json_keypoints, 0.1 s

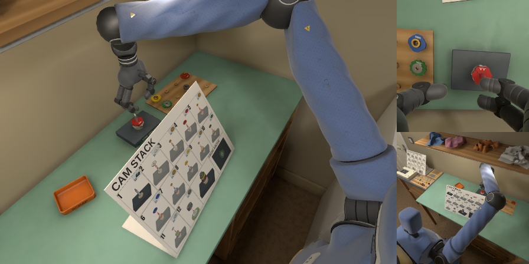R 877 -157 116, 0 -1 -100, -6 100 -1, 47, tips 0 -35 158, 15 34 160, -15 34 160. Base. Camera 245 228 738, 44 -49 -75, -77 -64 -3
{"arm": {"points": [877.4, -156.5, 235.7, 879.1, -190.8, 115.9, 875.4, -123.9, 115.4], "thumb": [0.0, -35.4, 158.5], "index": [15.2, 34.3, 160.3], "middle": [-15.2, 34.0, 160.4]}, "base": [0.0, 0.0, 0.000]}

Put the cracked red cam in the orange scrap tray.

{"arm": {"points": [869.4, -121.7, 233.1, 870.9, -155.3, 113.2, 867.1, -88.4, 113.1], "thumb": [0.0, -35.4, 158.4], "index": [15.2, 33.7, 160.2], "middle": [-15.2, 33.4, 160.3]}}
